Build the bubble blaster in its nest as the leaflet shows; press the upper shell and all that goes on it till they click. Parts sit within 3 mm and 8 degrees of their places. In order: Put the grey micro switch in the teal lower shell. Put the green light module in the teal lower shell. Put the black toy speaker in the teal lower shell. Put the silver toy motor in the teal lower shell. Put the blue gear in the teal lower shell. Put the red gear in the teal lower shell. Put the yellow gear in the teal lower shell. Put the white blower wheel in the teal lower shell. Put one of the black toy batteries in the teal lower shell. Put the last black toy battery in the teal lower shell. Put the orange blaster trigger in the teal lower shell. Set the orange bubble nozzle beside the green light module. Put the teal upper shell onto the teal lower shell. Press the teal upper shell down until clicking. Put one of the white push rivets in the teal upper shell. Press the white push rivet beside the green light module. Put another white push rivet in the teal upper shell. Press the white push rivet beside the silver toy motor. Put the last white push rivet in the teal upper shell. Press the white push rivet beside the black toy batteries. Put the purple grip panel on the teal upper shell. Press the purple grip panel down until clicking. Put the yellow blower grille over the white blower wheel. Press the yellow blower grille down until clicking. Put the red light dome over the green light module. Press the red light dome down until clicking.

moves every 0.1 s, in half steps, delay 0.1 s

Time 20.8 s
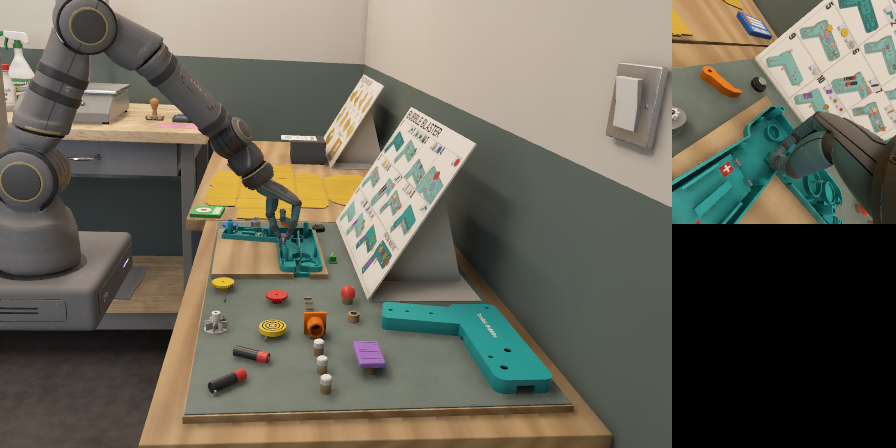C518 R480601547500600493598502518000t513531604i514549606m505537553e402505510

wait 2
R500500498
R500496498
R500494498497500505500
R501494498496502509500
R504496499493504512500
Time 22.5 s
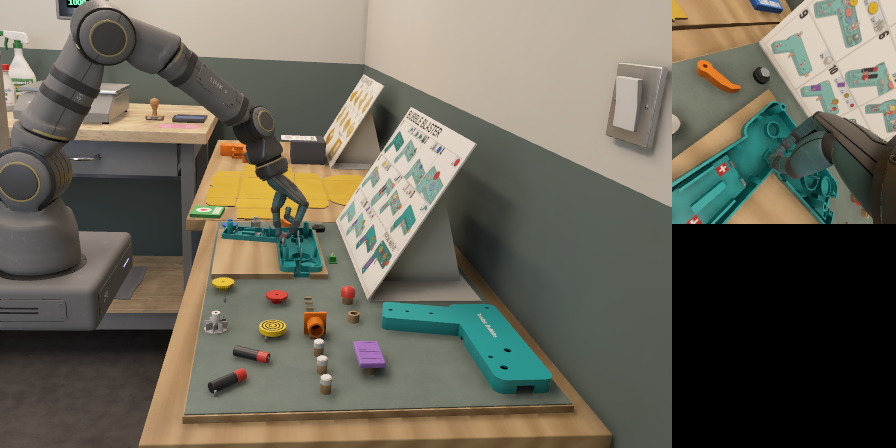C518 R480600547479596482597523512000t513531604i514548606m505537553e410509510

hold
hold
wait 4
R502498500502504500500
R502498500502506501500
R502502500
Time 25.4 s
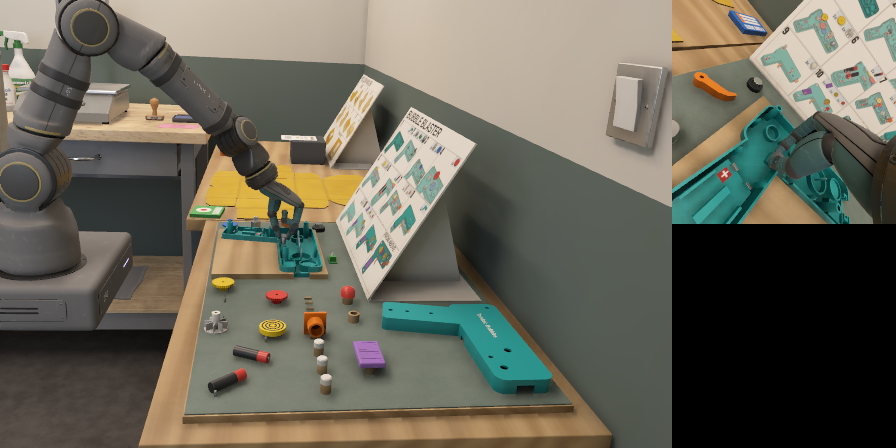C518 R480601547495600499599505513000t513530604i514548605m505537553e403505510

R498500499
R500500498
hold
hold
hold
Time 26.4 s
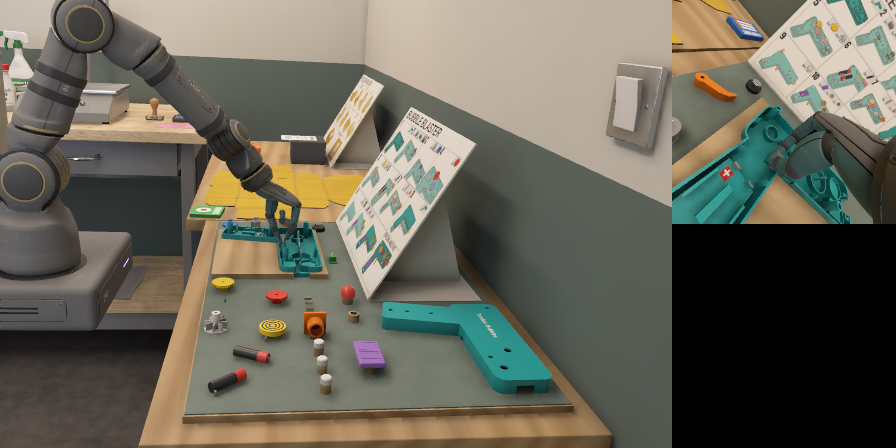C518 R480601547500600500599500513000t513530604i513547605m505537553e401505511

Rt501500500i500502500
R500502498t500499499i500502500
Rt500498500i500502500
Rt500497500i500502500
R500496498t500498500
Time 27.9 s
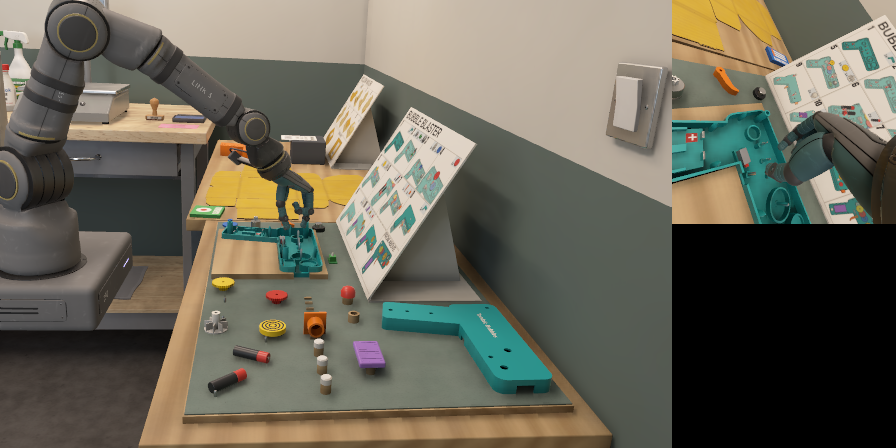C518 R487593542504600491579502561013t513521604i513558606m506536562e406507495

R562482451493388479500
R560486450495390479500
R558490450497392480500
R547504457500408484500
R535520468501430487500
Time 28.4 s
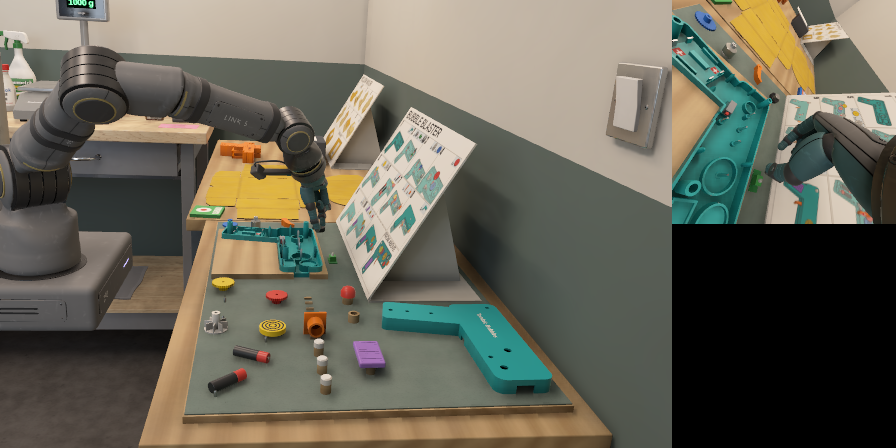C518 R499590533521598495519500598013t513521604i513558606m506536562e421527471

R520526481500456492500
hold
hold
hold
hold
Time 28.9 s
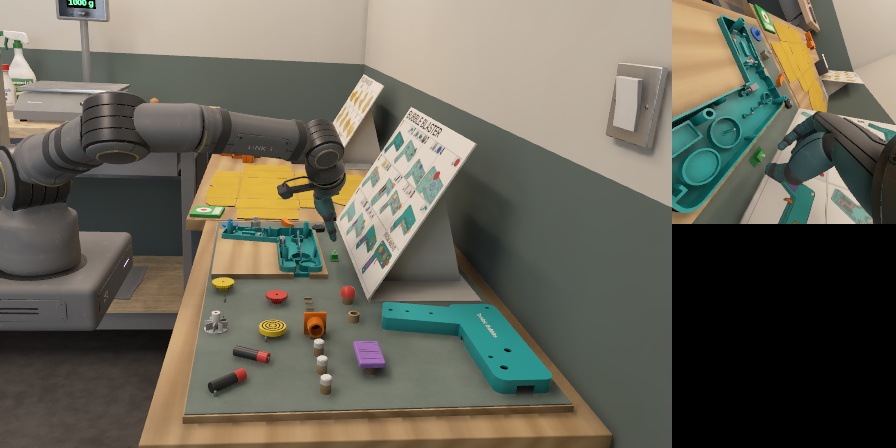C518 R504593530527596503487500599013t513521604i513558606m506536562e427539469

hold
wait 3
R502486508
R504474517
R510474541
R515488560500498500500
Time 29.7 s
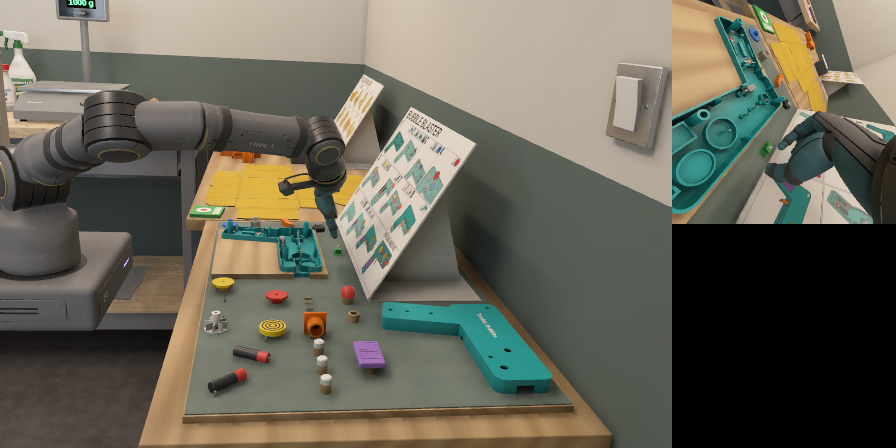C518 R504591531527596503487500599013t513521604i513558606m506536562e427538470

R513508559
R509522543
R505522521
R502514510
hold
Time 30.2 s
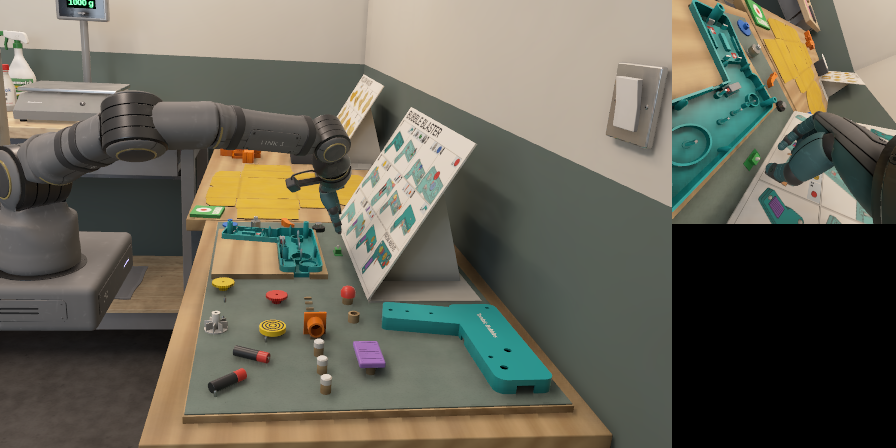C518 R506593539527596503486500599013t513521604i513558606m506536562e431539475

hold
hold
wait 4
R500518500
R500538500
R498550500500498500500
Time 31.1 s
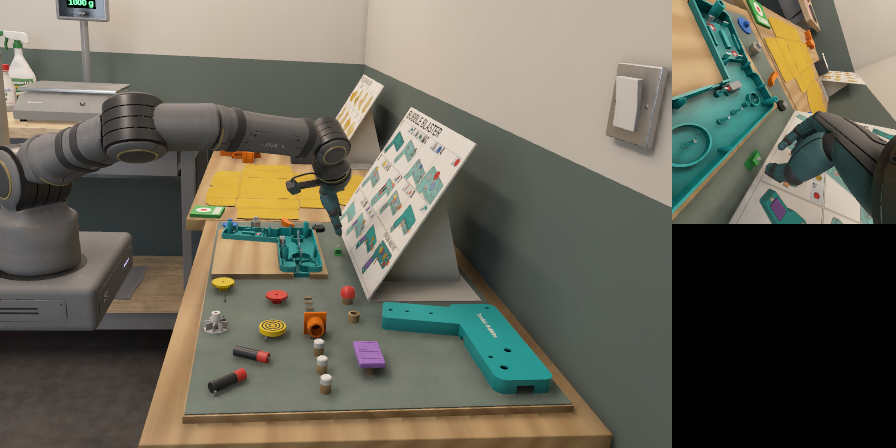C518 R506594540527596503486500599013t513521604i513558606m506536562e432540476

R500550500
R500542498
R500532498t500503500i500496500
R500520500t500505500i500494500
Rt500505500i500494500
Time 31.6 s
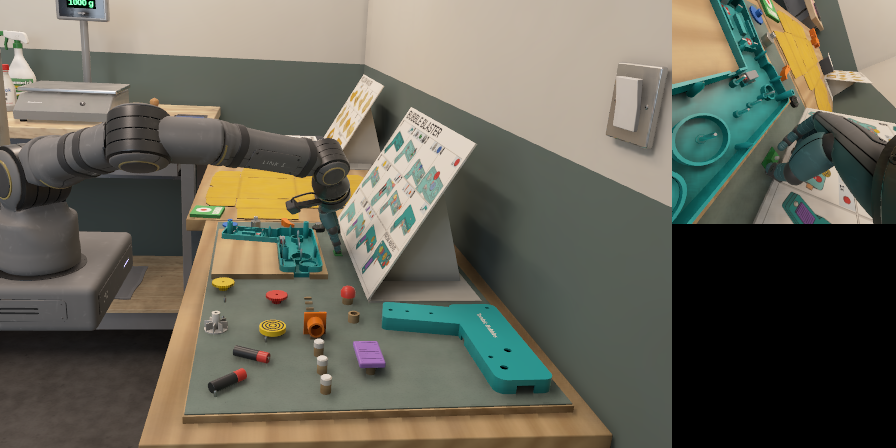C518 R506603540527596504485500599011t513523604i513556606m506536562e433543475

Rt500504500i501494500
Rt500504500i501494500
Rt500504500
R500500498t500503499i500495498
Rt501507498i501492497m500500498
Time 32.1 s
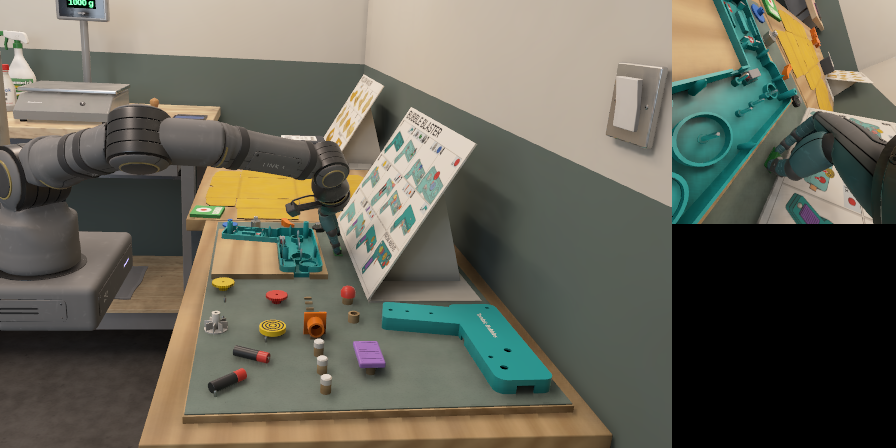C518 R506603540527596504485500599004t513527605i513550606m506536562e433544475

Rt501511496i502489495m500500497
Ri502490496
Rt501512496i502489496m500500497
R500496500500502500500
R500474498500506500500t501511497m500500497
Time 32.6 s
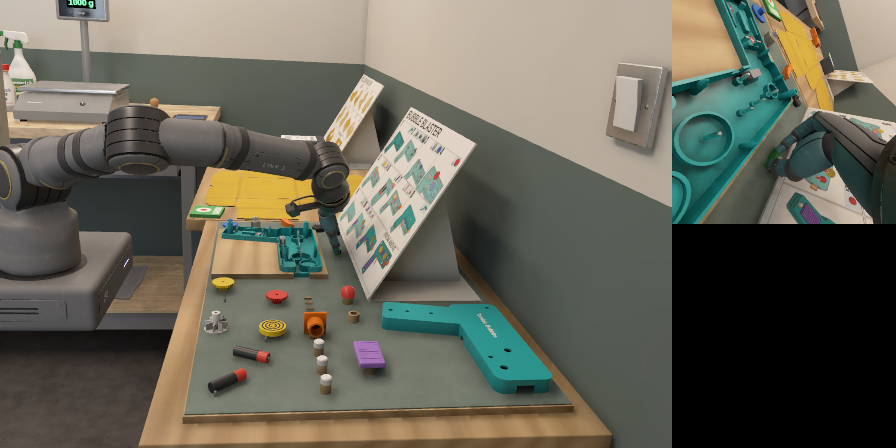C518 R506604540527596504485500599003t513528604i514549605m506537558e433544475

R497452497500514500500
R491448490497542497500
R483460484495572495500m500500498
R478478477491596496500
R475490473491610496500
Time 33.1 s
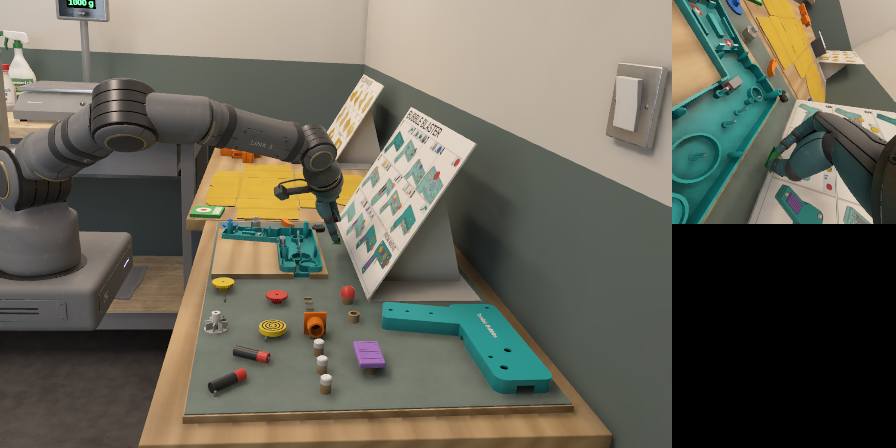C518 R505597538528596495508502600003t513528604i514549605m506537555e428535474

R474496471489614499500m500501498
R476494469491618498500
R480488468491618498500e431420658
R483480467491620498500e446450637
R485478467491620498500e467478605
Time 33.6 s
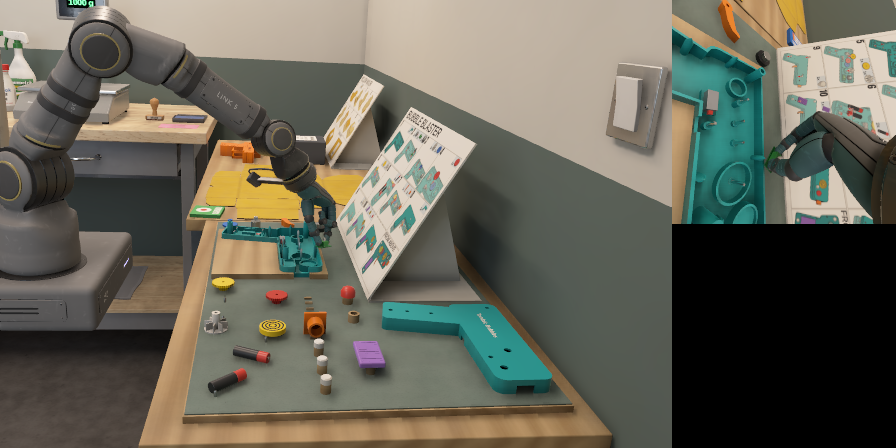C518 R499597532515594470574510567003t513528604i514549605m506538553e414511496

R485480467490622501500
R485484465490622502500
R485488465491620504500
R482492463491620506500
R482494463492620510500
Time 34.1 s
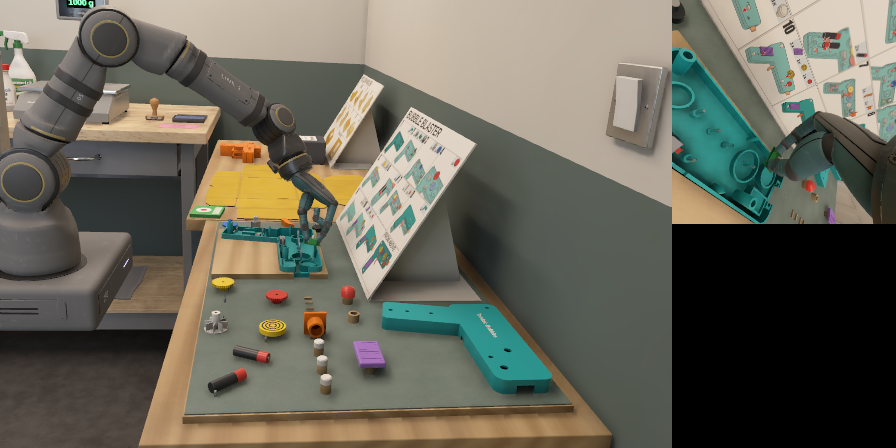C518 R495594525486593466599513495003t513528604i514549605m506538553e411510512

R480494462495620512500
R480494462497618511500
R478494462499618511500
R476494461501618512500
R476498461501616512500
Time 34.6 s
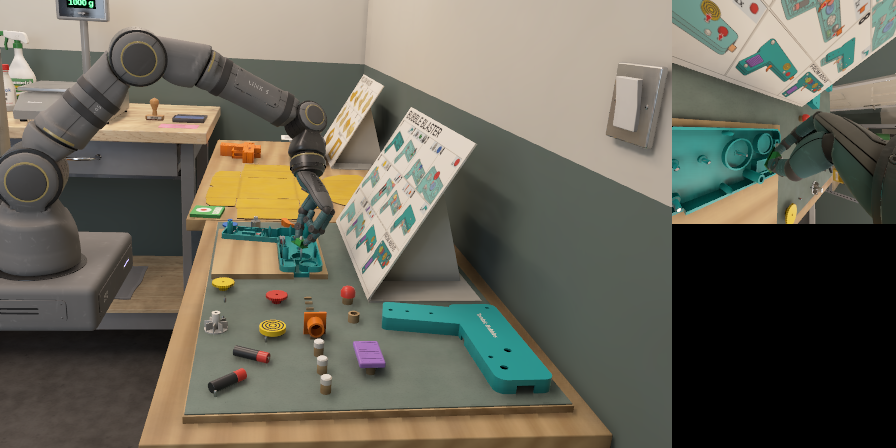C518 R491593519459590486565518426003t513528604i514549605m506538553e421517517

R476504463503608512500
R482524471502582508500t502511497
R489540480503552505500
R493538489
hold
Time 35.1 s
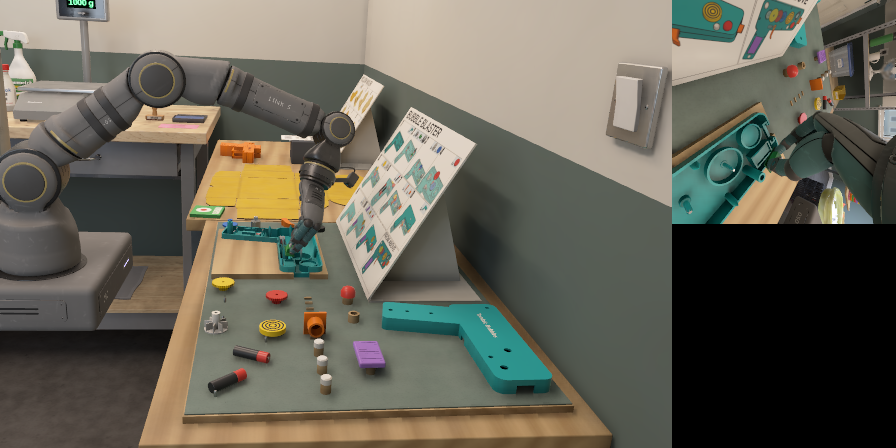C518 R487596514454588514512522403003t513528604i514549605m506538553e429526516

R500510498500504500500
hold
hold
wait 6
R500504500
R500508500
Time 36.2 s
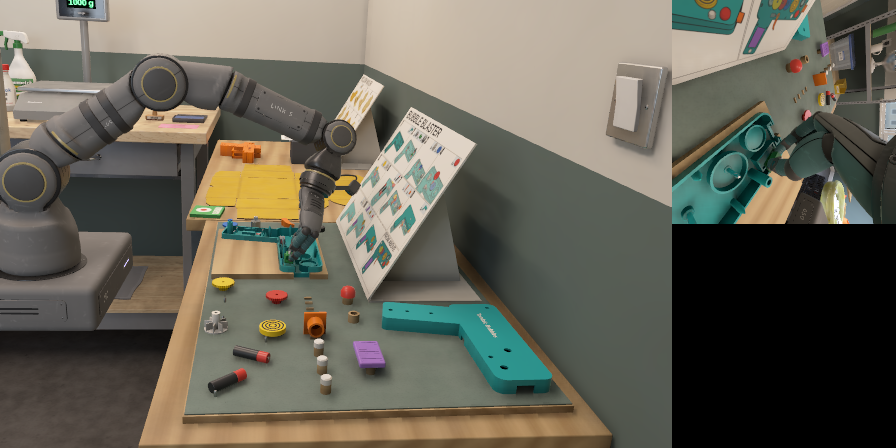C518 R487598514454588516509522403003t513528604i514549605m506538553e430527515

hold
R500506500
R502502500500500494500
R502500500501502487500
R500498498502504477500
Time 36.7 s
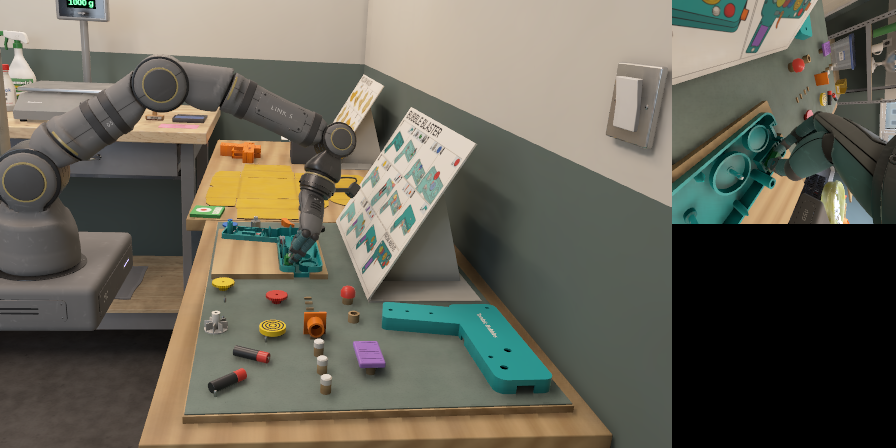C518 R487600514455588516509522403003t513528604i514549605m506538553e430527516

R495498497504504466500
R491498496504504460500
R491498496504504458500
R492498494499504465500
R494500493494502477500
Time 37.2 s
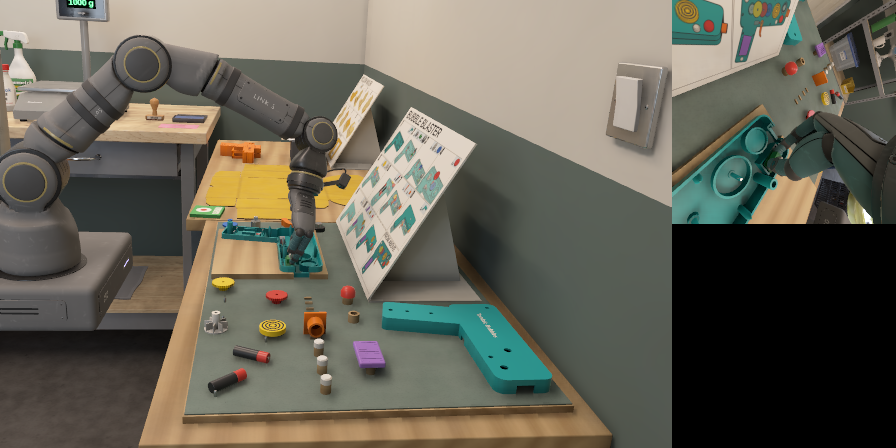C518 R487600514474595518511522403003t513528604i514549605m506538553e423519515

R497500497486500487500
R498500500480500493500e499502511
R501502504474500496500
R501502504471500501500t502512496i501490497
R501502504474500504500
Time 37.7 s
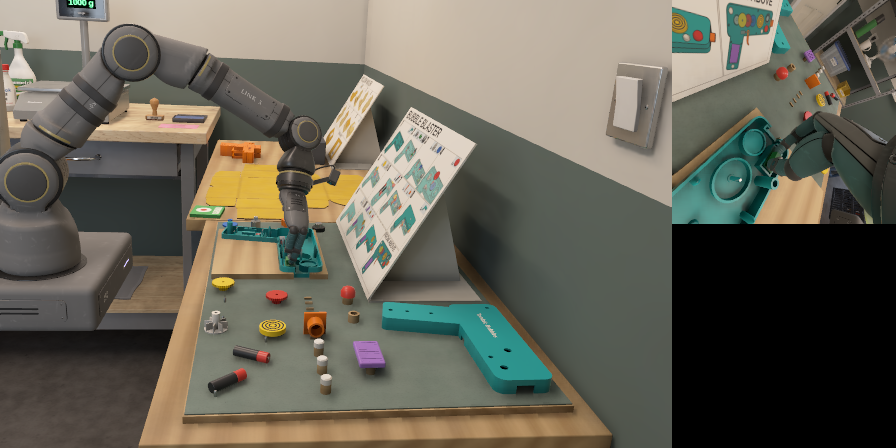C518 R486600513485598510513512402004t513527605i514549605m506538553e419516516

R501502504479500507500
R501502504486500510500
R500502502493500512500
hold
hold
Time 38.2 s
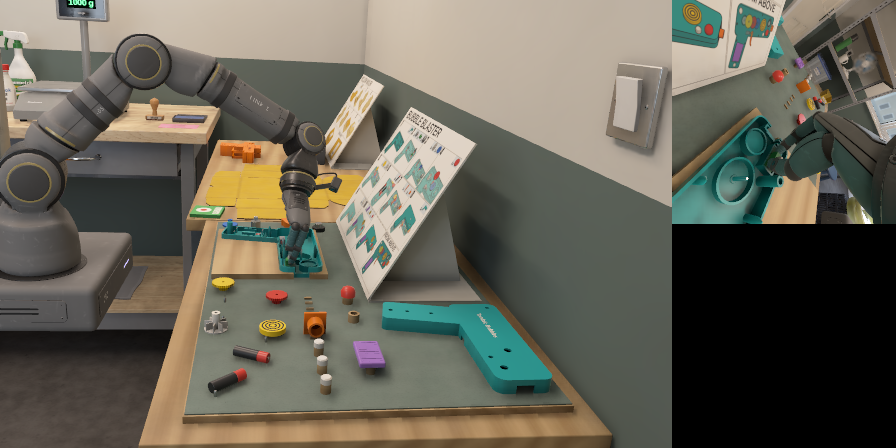C518 R486600514481598497513500401003t514528604i513549606m506538553e422520520

R500500500
hold
hold
hold
hold
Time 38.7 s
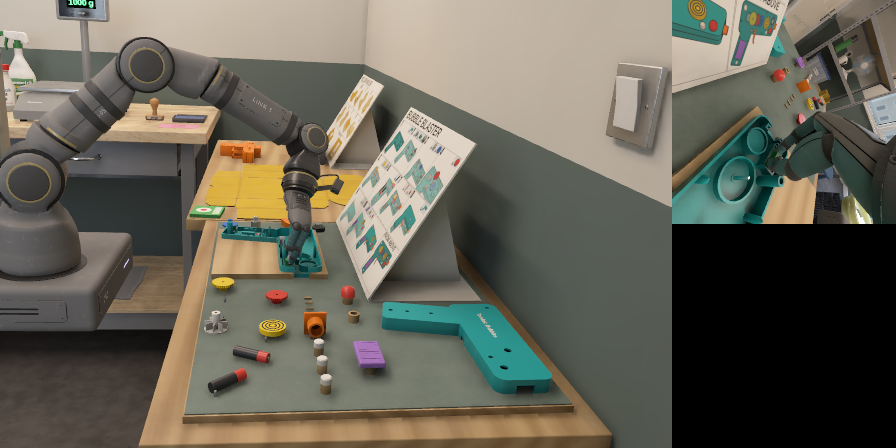C518 R486600514478598497513500401003t514528604i513549606m506538553e423520520

Rt501506498i501494498
R502500500t500499500i500499500
Ri500501500
R500500502t500499500i500502500
Rt501498500i500502500
R500498502t500497500i499503500
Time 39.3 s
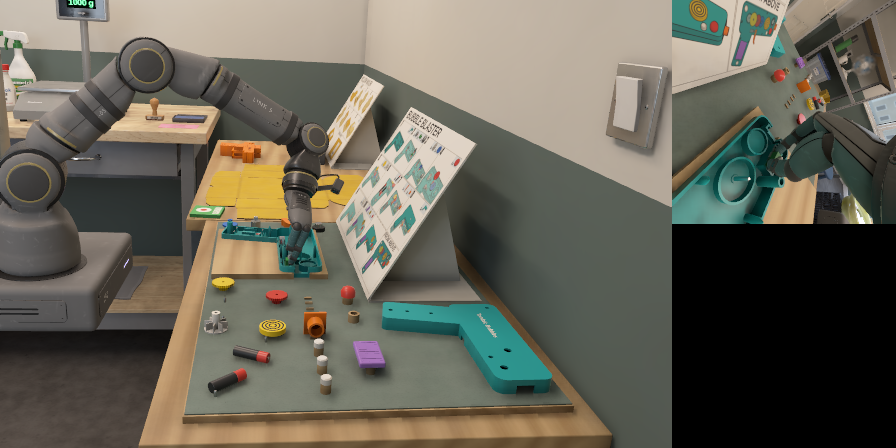C518 R486600514478598497513500401005t514527604i513551606m506538553e423521520

R500496500t500495500i499504500
R500488500t500494500
R500466500t501494501i500504500
R501440504500496500500t500500501m500500501
R505424530501484498500i500500499m500500503
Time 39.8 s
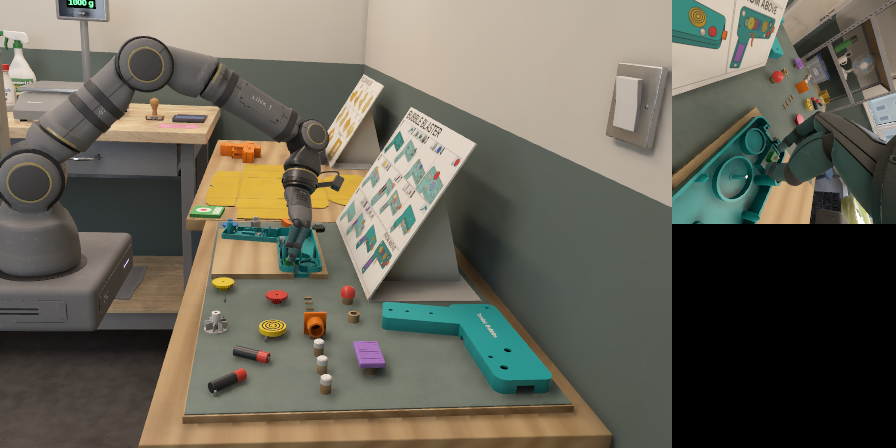C518 R486598515478598497513500401013t514521604i513556606m506538553e423520520

R511422561500468494500t499500500i500502500m500500505
R517444601503450489500t499498500
R523470630505434486500m500499506
R526492650507426486500i500501500m500499503
R526502659509420485500m500499503
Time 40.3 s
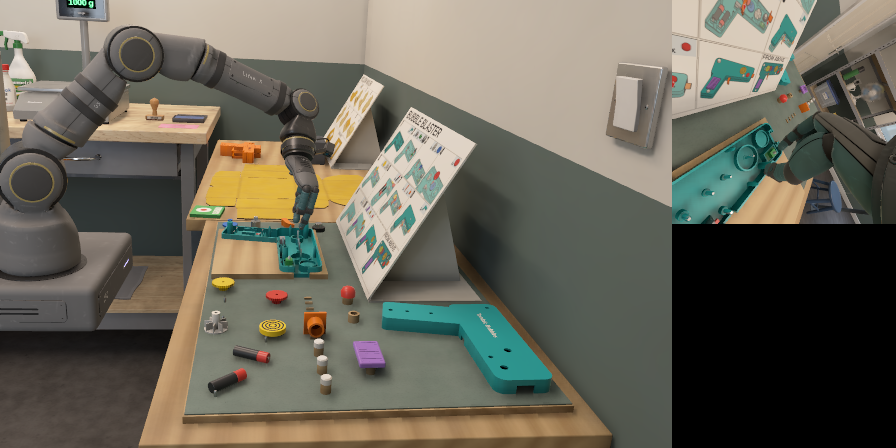C518 R489587530485599494538500408014t513521605i513558606m506537560e417516522

R527504662511420485500
R527506662513418486500m499500502
R528506660514420488500
R526508652514422490500
R522518620513438493500
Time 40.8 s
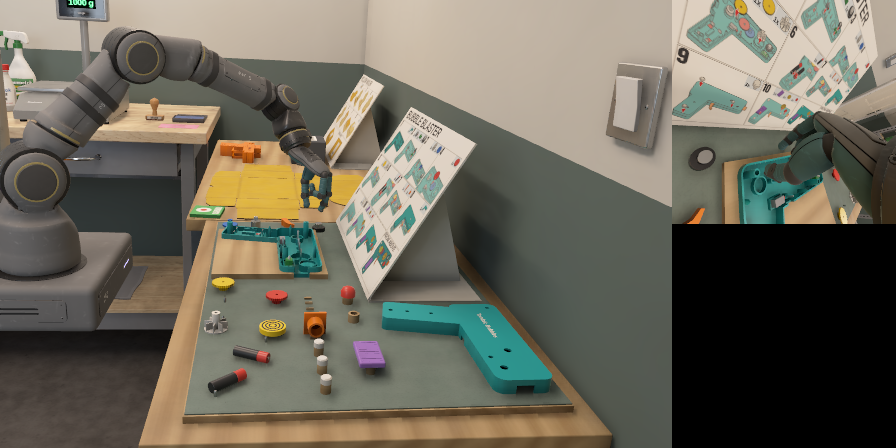C518 R495588560496600495580500440015t513520605i513559606m505536562e415518528

R515528585511456493500
R510526547507474496500
hold
hold
hold
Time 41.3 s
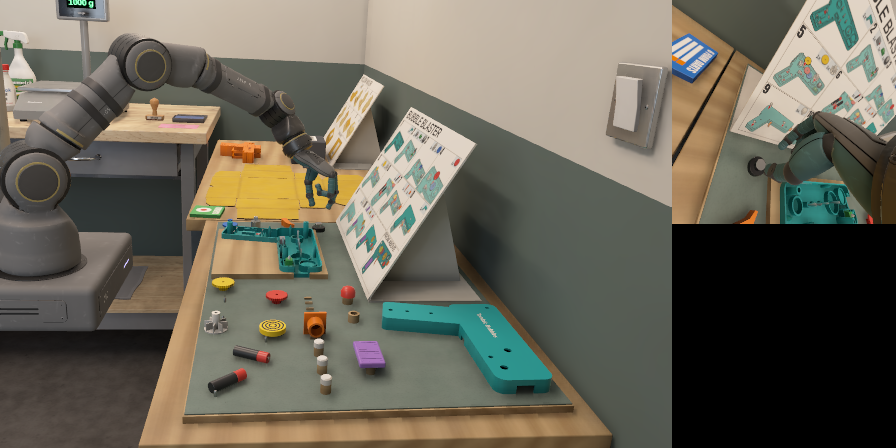C518 R497592575500600500592500461015t513520605i513559606m505536562e417521531

hold
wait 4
R499518496
R499538494
R498550492
R499552494
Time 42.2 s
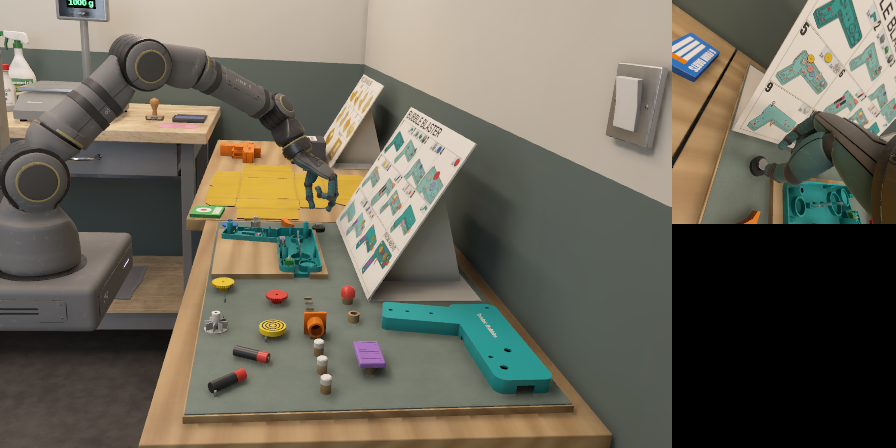C518 R497594575500600500592500462015t513520605i513559606m505536562e417521532

R499542496
R500530498t500504500i500496500
R500520498t500507500i500494500
Ri500494500
Rt500506500i501493500
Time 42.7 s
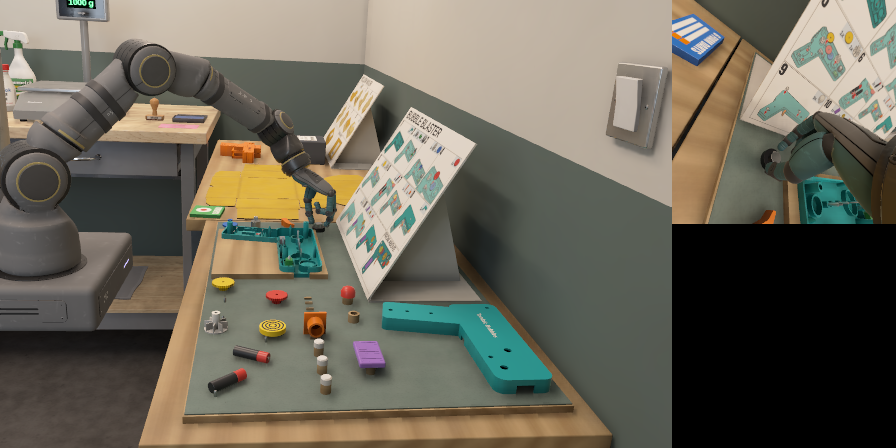C518 R497602574500600500592500462010t513523605i513556606m505536562e418523533

Rt500506500i501493500
Rt500501499i501493499
Rt500506498
Rt500510496i501491496m500500498
Rt501515495i502488495m501500497
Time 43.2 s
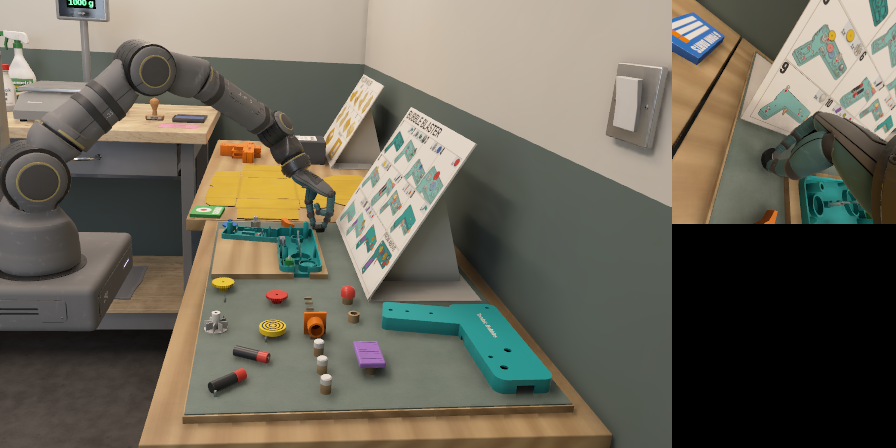C518 R497602574500600500592500462006t513526605i513551606m505536563e418523533

Rt501514496
Rt501512497m500500497
R500498498m500500497
R500480498
R501458496t501512496m500500497e496486484
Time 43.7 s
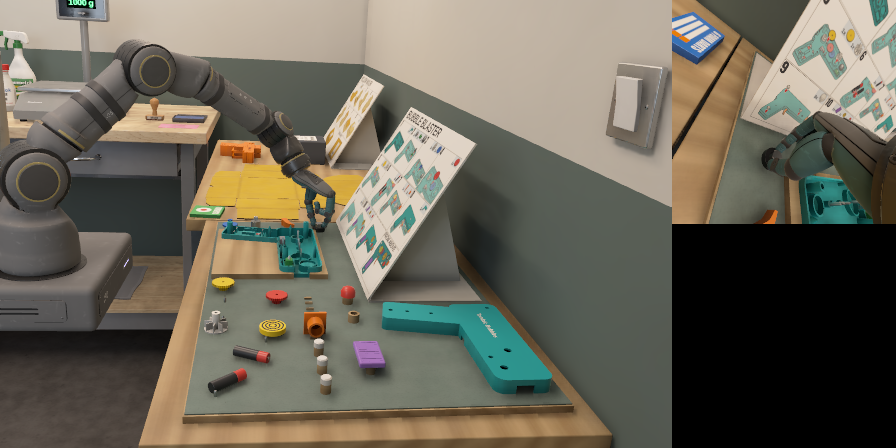C518 R497602574500600500592500462005t513527605i514552606m505537558e418523533

R501436479500500502500
R499428455501500504500
R497444416504500507500m500500498
R496470379505500511500
R495492351505500513500
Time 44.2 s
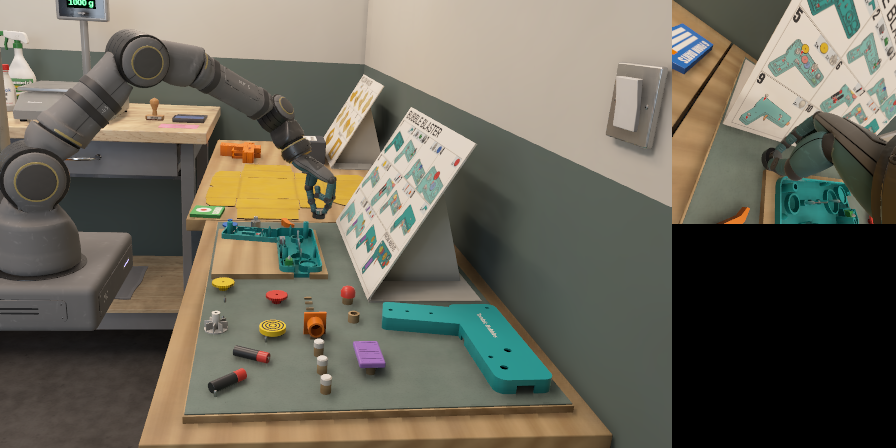C518 R497593569499600501592502462004t513528605i514551606m505537555e416518528

R496504336505500513500m500501498
R495508332505500513500
R494510330506500515500
R493510333506500515500
R495512340505500513500
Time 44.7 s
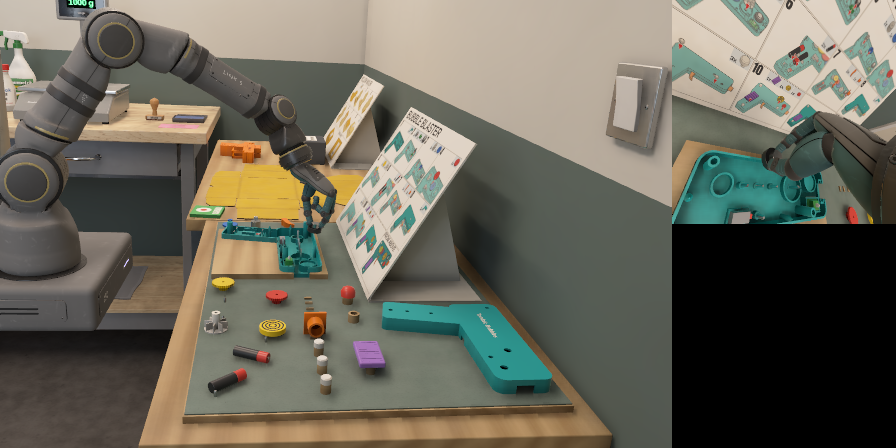C518 R496592540490599504592511462004t513528605i514551606m505538553e411510514

R494522371505500511500
R497530408
R497528447
hold
hold
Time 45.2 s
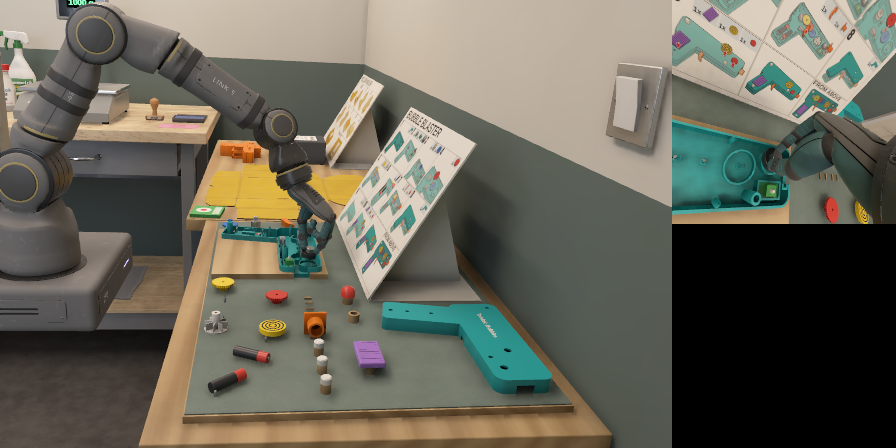C518 R495596517483598507591518463004t513528605i514551606m505538552e410509506

hold
hold
Rt502512497i501488496
hold
hold
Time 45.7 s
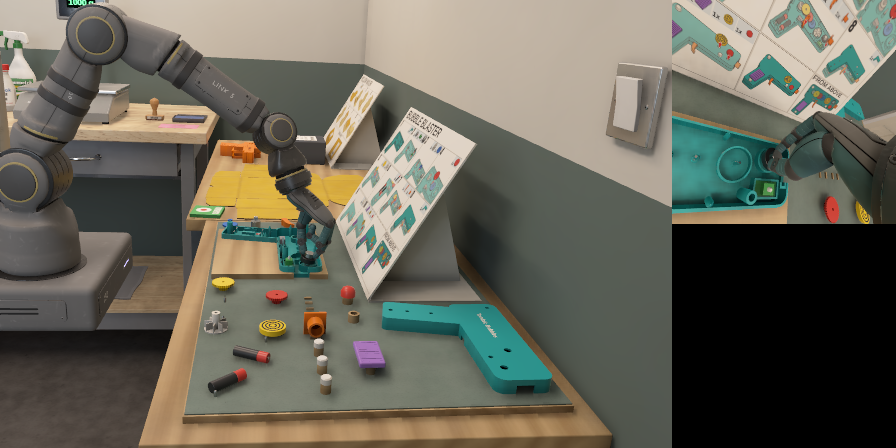C518 R495597515483598507591518463004t513528605i514551606m505538552e410509506

hold
R500500498500502502500
hold
R500504498
R500508498
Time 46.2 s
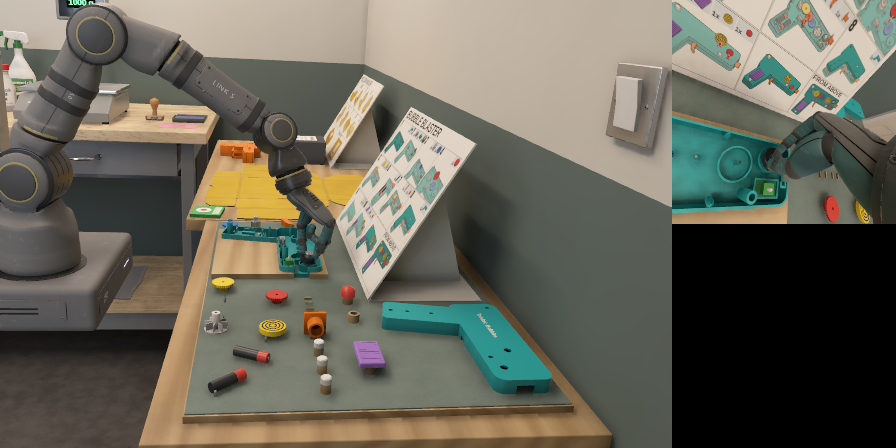C518 R494598515483598507591519462004t513528605i513551606m505538552e410509506

hold
hold
R504502499500500498500
R503500497499500496500
R501500498495500489500
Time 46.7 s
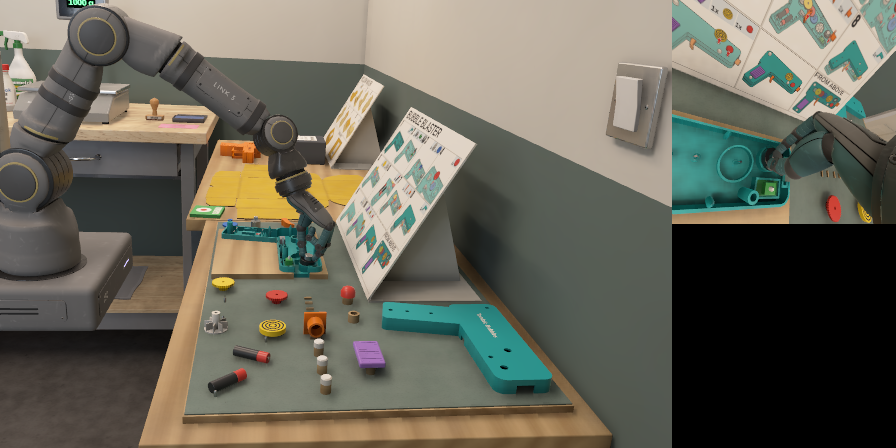C518 R494599515483598507590519462004t513528605i513551606m505538552e411509506

R498500499492500484500
R496500501491500480500
R494502501490500478500
R494502501493500479500
R494502501494500483500
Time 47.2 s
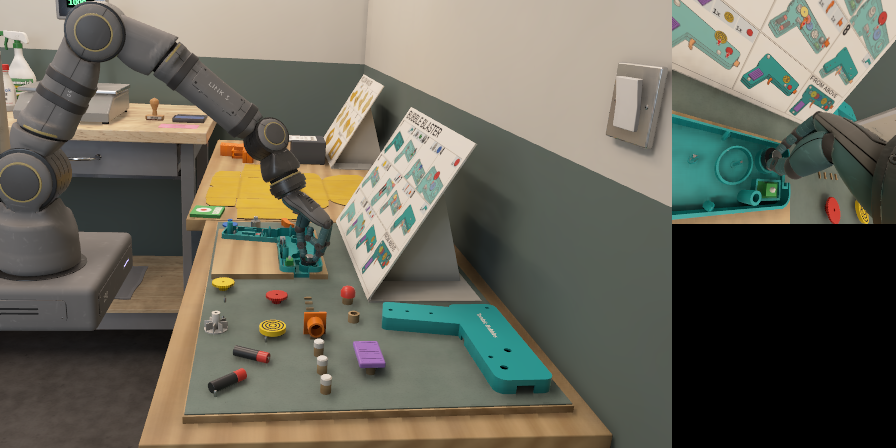C518 R495599515492600503592508461004t514527605i513551606m505538552e408508508

hold
hold
R500500500
hold
hold
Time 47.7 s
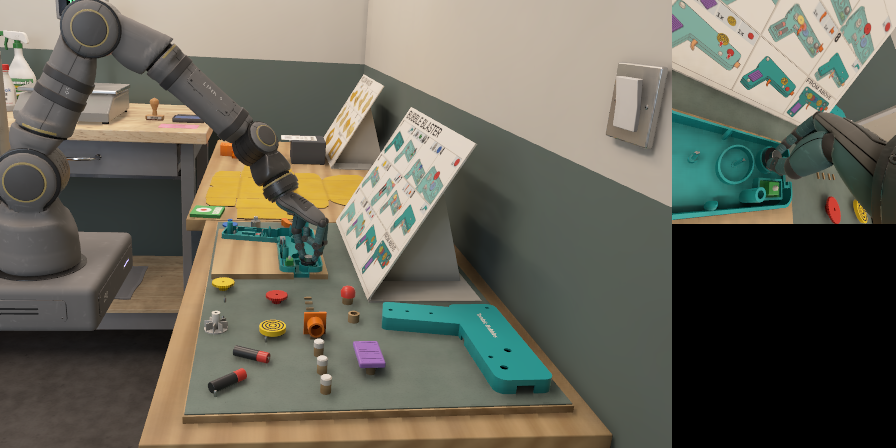C518 R494599515500600500592500461004t514528605i513551606m505538552e406507510

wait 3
R500500500
Rt500512496
hold
hold
Rt500506498i501494498
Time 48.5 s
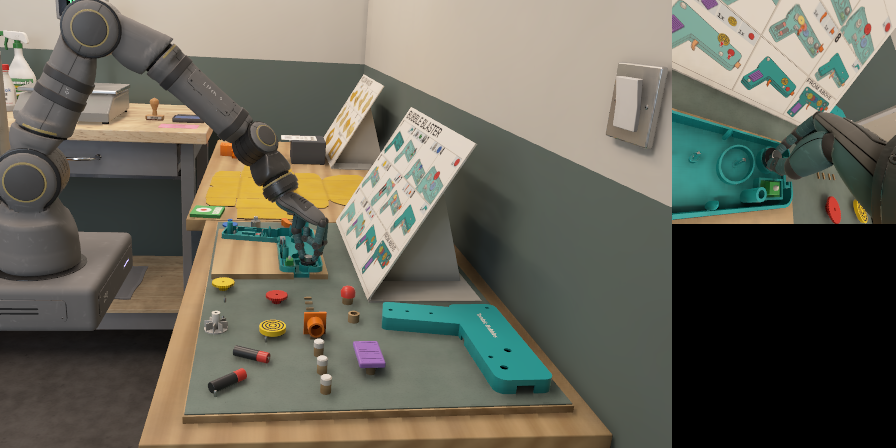C518 R494599515500600500592500461004t513528605i513551606m505538552e406507510

R500500498500498500500t501500500i500499500
Rt500499500i500501500
Rt500498500i500502500
R500500500t500498500i500502500
Rt500497500i500503500
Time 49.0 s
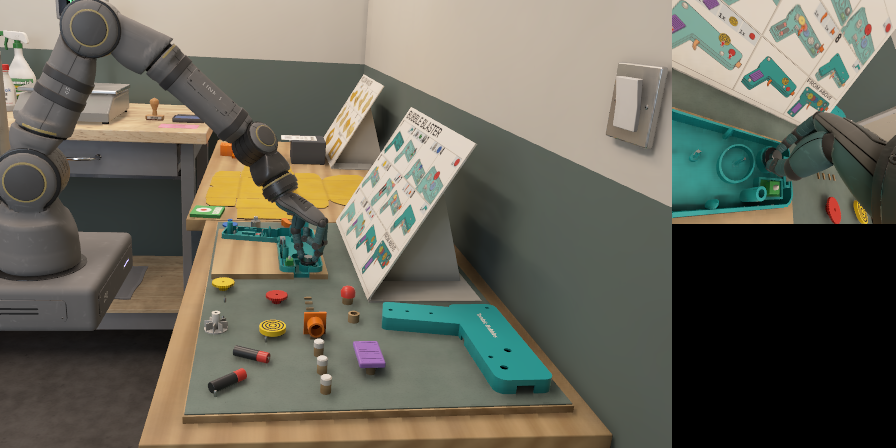C518 R494599515500600500592500462007t514526605i513553606m505538552e406507510

R500496500t500496500i500503500m500499504
R498490500t500499500i500501500m500499503
R494474508500498500500t499495500i500505500m500499506
R487460522500494500500m500498504
R471460555500484500500m500500505
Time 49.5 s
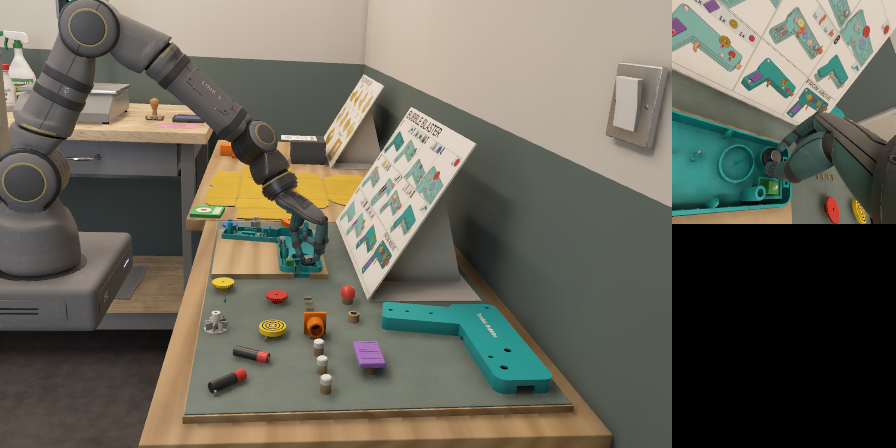C518 R494598516500600500592500462012t513522605i513557606m506536556e405506510

R454468588500476500500t500498499m500501504
R441478616500470500500
R433484628500466500500
R431486633500464500500
R429486634500464502500
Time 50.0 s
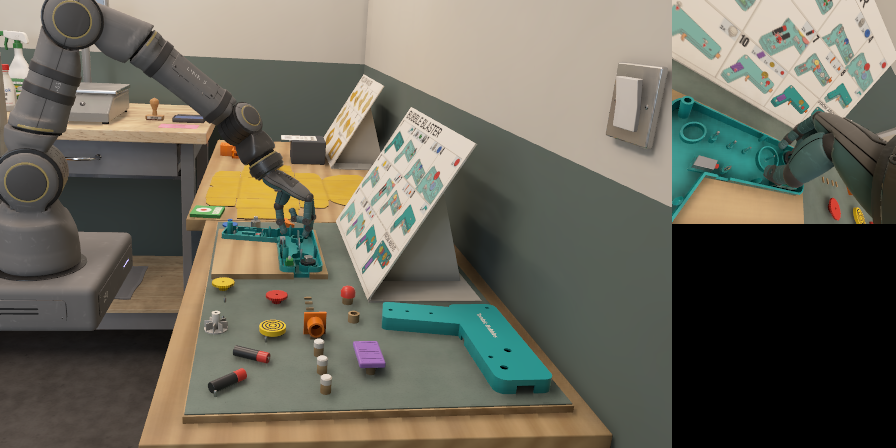C518 R485592532500600500597500476018t513518604i513561606m506537562e397504510

R429486634500464502500
R429486634500464502500
R430486631500464500500
R434488624500466500500
R446502598502472500500
